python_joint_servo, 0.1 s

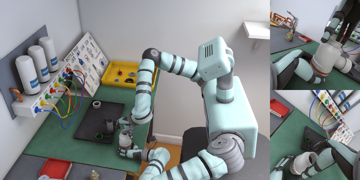R joints 122 29 -102 104 -135 105 -78, 490 -8 109, 1 -1 -100, 82 -57 1, 76, tips 13 -5 105, 18 84 106, 3 84 105. L joints 73 38 -100 117 125 100 -22, 485 -4 17, 54 -78 -31, -82 -57 0, 49, tips 13 -8 105, 17 -69 105, 3 -70 105. Torso joints 182. Base. Camera 343 818 991, 9 -80 -60, -99 -11 0
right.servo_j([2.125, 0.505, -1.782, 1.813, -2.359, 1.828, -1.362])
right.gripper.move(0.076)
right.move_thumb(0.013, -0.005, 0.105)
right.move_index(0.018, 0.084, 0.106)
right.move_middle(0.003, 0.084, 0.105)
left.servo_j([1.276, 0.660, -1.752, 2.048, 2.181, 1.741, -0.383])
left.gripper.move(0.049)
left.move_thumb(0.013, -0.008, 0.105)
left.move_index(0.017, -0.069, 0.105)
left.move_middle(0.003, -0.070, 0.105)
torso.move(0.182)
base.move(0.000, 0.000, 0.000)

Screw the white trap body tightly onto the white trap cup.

right.servo_j([2.101, 0.604, -1.774, 1.935, -2.442, 1.647, -1.507])
right.move_thumb(0.013, -0.006, 0.105)
right.move_index(0.018, 0.083, 0.106)
left.servo_j([1.279, 0.662, -1.750, 2.053, 2.183, 1.743, -0.385])
left.gripper.move(0.034)
left.move_thumb(0.015, -0.042, 0.097)
left.move_index(0.017, -0.045, 0.100)
left.move_middle(0.003, -0.058, 0.103)
torso.move(0.181)
